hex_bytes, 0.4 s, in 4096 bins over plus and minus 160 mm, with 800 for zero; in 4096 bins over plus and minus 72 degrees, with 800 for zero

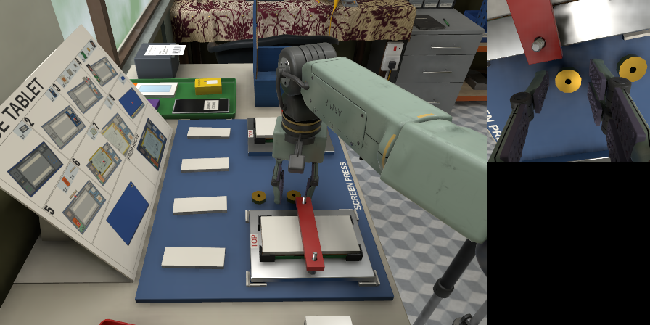R 90 476 484, 0 100 0, -98 0 19, 42. Camera 1333, -1 64 77, 100 1 0

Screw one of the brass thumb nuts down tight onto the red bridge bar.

801802831800800800D89
